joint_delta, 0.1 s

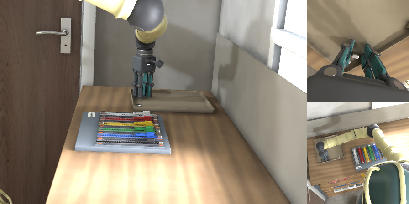R joints 65 31 90 86 69 76 -37, 774 -88 27, 1 0 -100, -100 -7 -1, 30. Torso joints 831. Base. Camera -390 -1676 509, 59 77 -26, 80 -59 6

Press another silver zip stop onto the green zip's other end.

R499500499499499498500500 B500500500
